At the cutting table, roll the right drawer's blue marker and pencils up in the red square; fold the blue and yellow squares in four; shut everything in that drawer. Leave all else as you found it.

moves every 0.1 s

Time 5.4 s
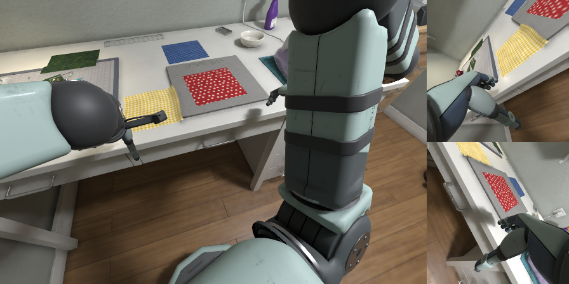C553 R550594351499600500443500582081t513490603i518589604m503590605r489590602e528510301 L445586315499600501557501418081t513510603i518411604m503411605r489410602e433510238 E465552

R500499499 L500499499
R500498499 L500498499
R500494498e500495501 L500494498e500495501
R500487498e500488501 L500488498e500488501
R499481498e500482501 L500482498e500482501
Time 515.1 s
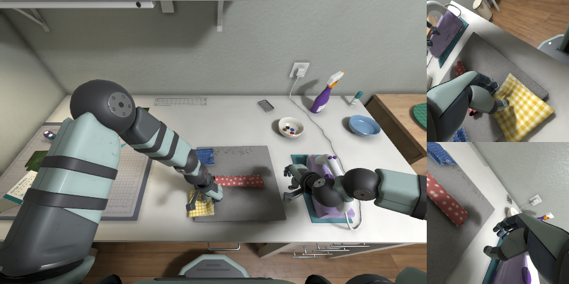C552 R564646317500600508500492600033t512516604i518563605m503562605r489562602e619566259 L492664307465594499406465497012t512473604i518448605m503448605r489448602e453548303 E500552

Lt500504500i500496500m500496500r500496500
L499497499t500502500i500499500m500499500r500499500
L500496499500500499500t500505500i500495500m500496500r500495500
L501495499500500498500t500501500i500499500m500499500r500499500
L501493499501500497500t500504500i500496500m500496500r500496500
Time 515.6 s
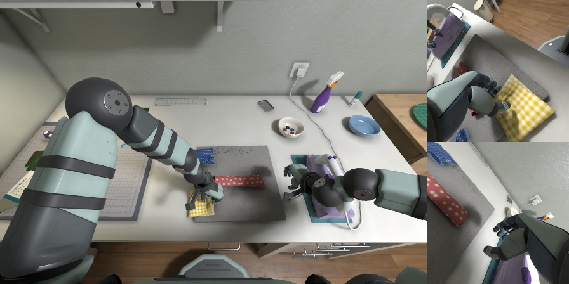C552 R564646317500600508500492600033t512516604i518563605m503562605r489562602e619566259 L493663307467594499406467497021t512478604i518444605m503444605r489443602e452547303 E500552

L501491499501500496500t500504500i500495500m500495500r500496500e488497500
L502489499500500494500e485498500
L502489499500500493500
L501490499500500494500
L500491499500500495500
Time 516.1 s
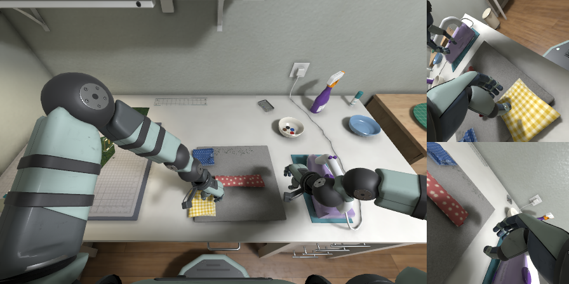C552 R564646317500600508500492600033t512516604i518563605m503562605r489562602e619565259 L494658307476597499403476497029t512481604i518439605m503439605r489439602e446545302 E500552

L500493499500500496500
L499494499500500497500
hold
hold
hold
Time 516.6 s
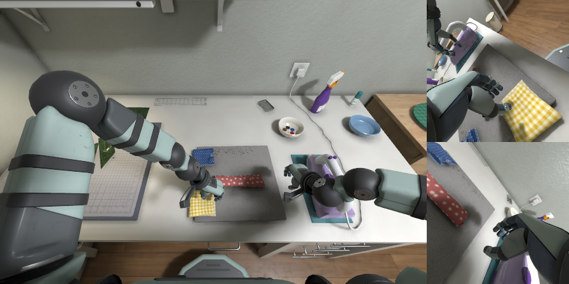C552 R564646317500600508500492600033t512516604i518563605m503562605r489562602e619565259 L494656307480598499402480497029t512481604i518439605m503439605r489439602e443544302 E500552

L494498505501500498500
L489496513501500495500
L484495520500500493500
L481496524500500492500
L479496530500500490500
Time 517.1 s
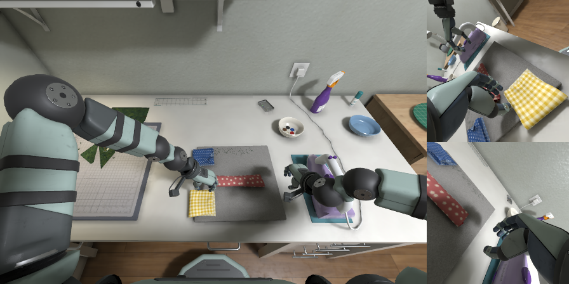C552 R564646317500600508500492600033t512516604i518563605m503562605r489562602e619565259 L489654315489599500401489497030t512481604i518439605m503439605r489439602e433545301 E500552

L478497534500500489500
L478500535501500488500
L478502536501500487500
L478503537501500487500
L480505537501500487500
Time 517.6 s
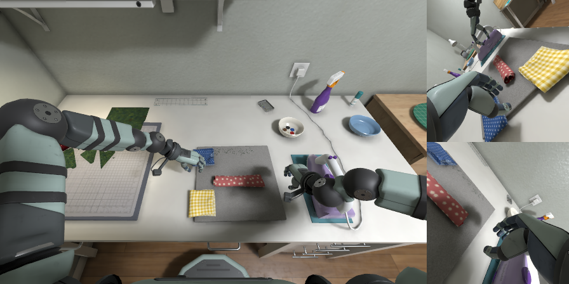C552 R565646317500600508500492600033t512516604i518563605m503562605r489562602e620566259 L479654334511599500401511497030t512481604i518439605m503439605r489439602e419556301 E500552

L484506536501500487500
L488508536501500488500
L492510533501500489500
L495512530500500490500
L497511524500500492500
